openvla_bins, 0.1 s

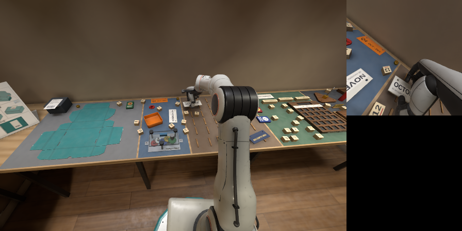R 130 -91 1008, 0 72 70, -15 -69 71, 30, tips 23 31 158, 24 101 157, 9 63 93, -14 59 82, -30 58 75. Base. Camera 1433, 0 -72 -70

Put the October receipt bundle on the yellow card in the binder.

128 116 116 128 128 128 27 128 128 128 128 128 128 128 128 127 128 128 128 128 128 128 128 128 128
